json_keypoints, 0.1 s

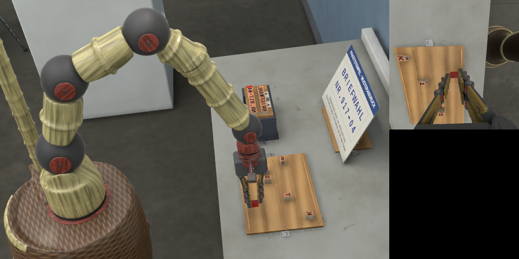R 518 -125 61, 1 0 -100, -93 37 -1, 21. Camera 6 -1232 1385, 24 73 -64, 90 -41 -13
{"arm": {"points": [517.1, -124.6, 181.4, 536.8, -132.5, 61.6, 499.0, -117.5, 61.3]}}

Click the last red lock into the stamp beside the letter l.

{"arm": {"points": [536.5, -94.5, 210.6, 552.1, -100.8, 90.7, 521.7, -88.8, 90.6]}}
